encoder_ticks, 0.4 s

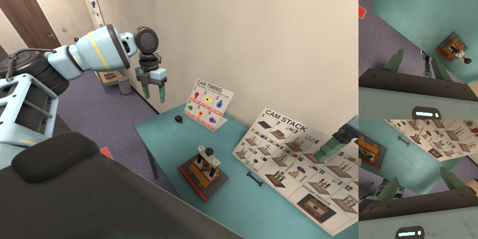R joints 129 48 -109 102 -69 91 31, 437 -260 324, -2 0 -100, 34 -94 0, 103. L joints 121 57 -97 97 104 -100 -139, 449 343 334, 0 0 -100, 1 -100 0, 70. Torso joints 512. Base. Camera 94 39 597, 68 35 -65, 46 -89 0
3516,2592,811,3207,1263,3084,2400,103,3424,2699,950,3151,3226,906,464,70,512,0,0,2048

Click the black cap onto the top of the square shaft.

3520,2674,804,3165,1231,3129,2286,108,3424,2699,949,3150,3226,906,463,70,513,0,0,2048
